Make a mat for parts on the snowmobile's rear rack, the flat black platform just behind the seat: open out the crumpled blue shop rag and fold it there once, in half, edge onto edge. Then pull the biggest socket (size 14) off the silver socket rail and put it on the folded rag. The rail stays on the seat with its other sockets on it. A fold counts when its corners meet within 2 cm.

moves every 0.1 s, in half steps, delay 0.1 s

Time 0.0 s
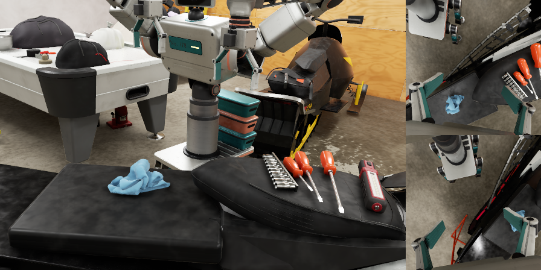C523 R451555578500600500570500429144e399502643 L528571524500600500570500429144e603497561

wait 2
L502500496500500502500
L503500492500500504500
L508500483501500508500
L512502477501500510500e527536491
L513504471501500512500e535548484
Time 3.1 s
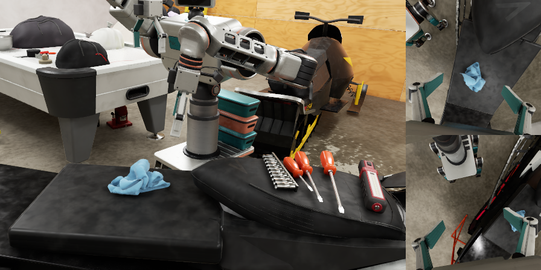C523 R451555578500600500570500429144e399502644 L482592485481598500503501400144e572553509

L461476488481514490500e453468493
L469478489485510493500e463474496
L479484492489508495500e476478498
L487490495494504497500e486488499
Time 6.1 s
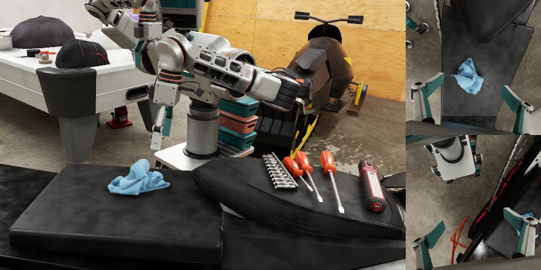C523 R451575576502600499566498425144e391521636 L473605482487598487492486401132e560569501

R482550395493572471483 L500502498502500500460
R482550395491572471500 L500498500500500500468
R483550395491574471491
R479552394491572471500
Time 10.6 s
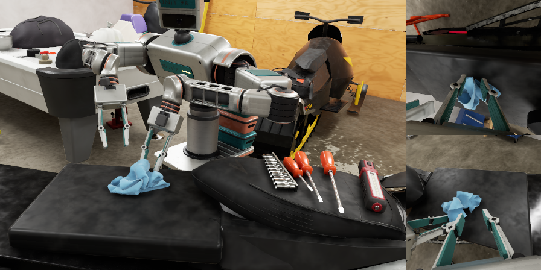C523 R436613497521579442406500466050e390569613 L462634500470587460594519471039e562580501

hold
L500500498500500500485
hold
hold
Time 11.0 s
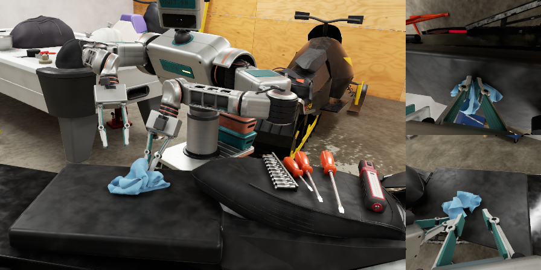C523 R436613497521579442406500466050e390569613 L461636499470587460594519471002e561580500

L500500500
hold
hold
L502496498500504500500
L505468487497514492500
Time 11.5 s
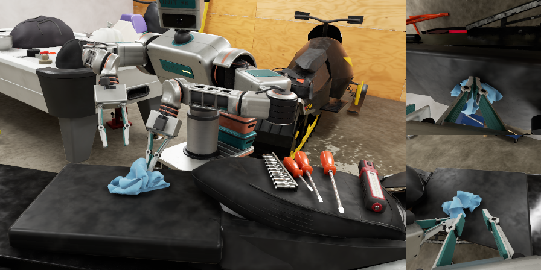C523 R436613497521578442406500466050e390569613 L461635499470587460594519471002e561580500

L510440475494528484500
L513424467492544479500
L517430466491556475500
L519442466489568473500e527476509
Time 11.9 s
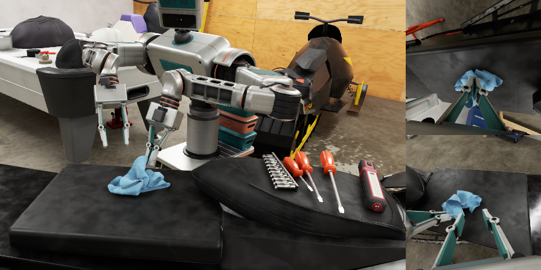C523 R436612497521578442406500466050e390569613 L463626495471588463588510454002e563577501

L521450466487576469500
L521454466485582469500
R502504500500502500492 L521456468485582469500
R506522495504504498500 L521458466485584469500
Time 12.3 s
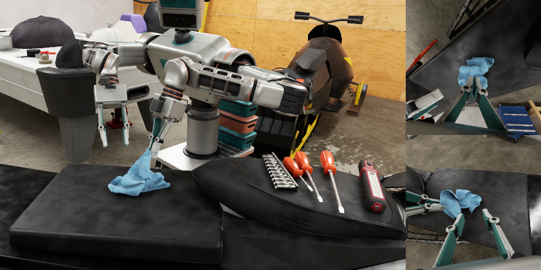C523 R436612497521578442406500466050e390569613 L466617489471591469560492421002e567574502

R509542493506508495484 L521456466485584469500
R513556491508510495500e521534484 L521456466485584467500
R515560490508512495500e522542484 L521460468485578469500
R509544493e517534488 L514472477490556479500
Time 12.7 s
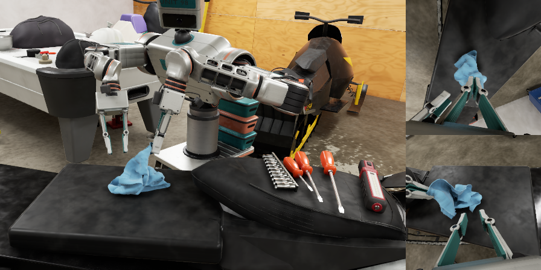C523 R438619496520580443405503470034e392572611 L470610483474593475514478403002e568573503

L507484487495530488500
R502504500
hold
hold
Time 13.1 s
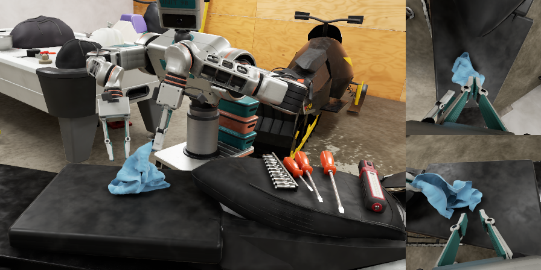C523 R439623495519581444404504473034e394576610 L471607481476594476494474404002e567572502

L500502500
hold
hold
hold
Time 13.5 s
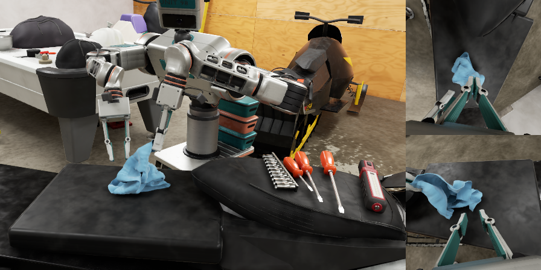C523 R439624495519581444404504473034e394576610 L471607481476594476494474404002e566572502

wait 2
R505502493485490514500
R513506487472478525497
R521508484461468534500
R522508484459466536500
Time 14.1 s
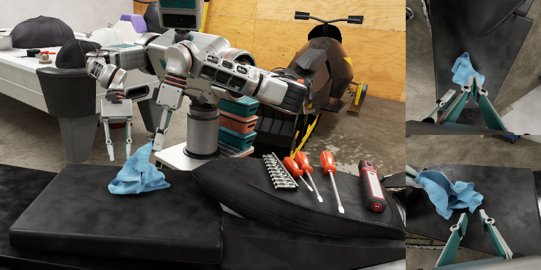C523 R440624494516577438406493467034e393577610 L471607481476594476494474404002e566572502

R522508484458466538500
R522508484458466538500
R522508484458464538500
R522508484461466534500
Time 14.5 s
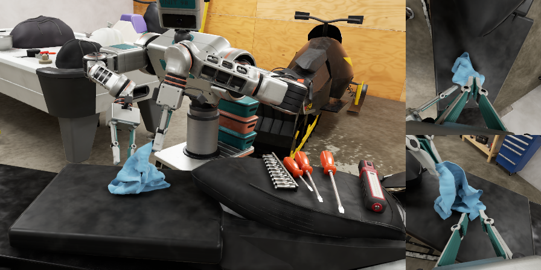C523 R444625491515563424419463454031e390580612 L471607481476594476494474404002e566572502

R515506490472476525500
R510502495
hold
hold
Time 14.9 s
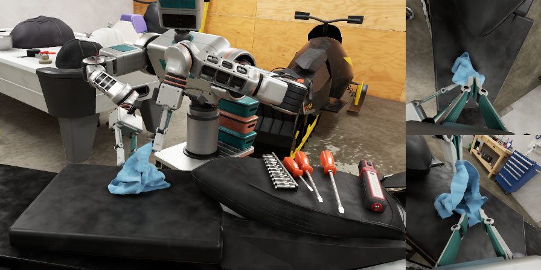C523 R446626489517553417432445451031e388584613 L471607481476594476494474404002e566572502

hold
hold
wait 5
R508514479490498497503
R514526462481498496500
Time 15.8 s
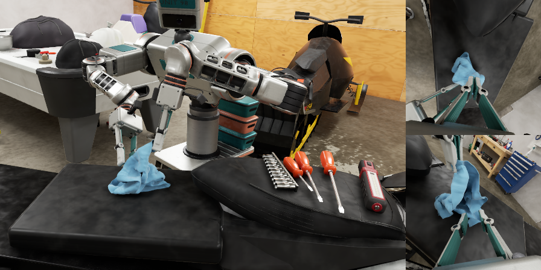C523 R446626489517553417432445451031e388584614 L471607481476594476494474404002e566572502

R515528464481498496500e524576498
Re516564502
R501502494e509550505
R503506488496500500500e516542500
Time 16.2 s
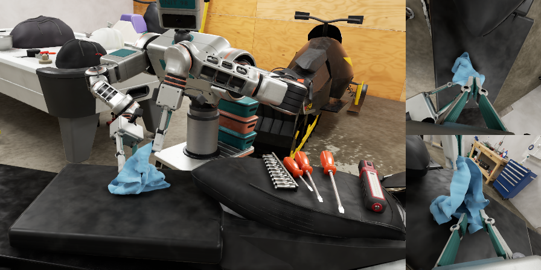C523 R448630484519545413431443455034e391594613 L471607481476594476494474404002e566572502

R507518473494498499500e529538493
R510524463494498499500
R510520461496500498481
R507510471
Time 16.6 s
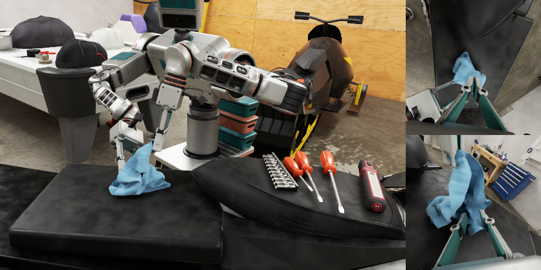C523 R449632480520543412431442456034e395601612 L471607481476594476494474404002e566572502

R500504482498500500466
R497498492
R496494496500500500500
hold
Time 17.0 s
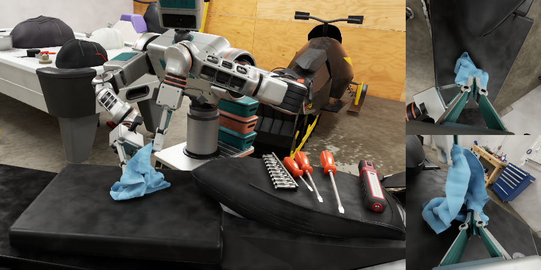C523 R450633477520542411431442457001e399601611 L471607481476594476494474404002e566572502

R498496498
hold
hold
hold
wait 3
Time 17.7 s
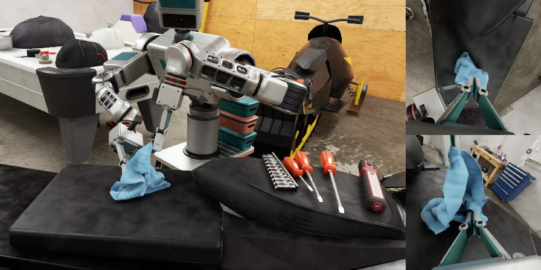C523 R449632477520542412431442457001e399600610 L471607481476594476494474404002e566572502

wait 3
R500494502500500502500 L500494498500506500500
R498462516499498508500 L493470487493524495500
R495424531497494514500 L483444474487546489500
R490392543496490520500 L470424459480560484500
R489384547498488522500 L461418448478566482500
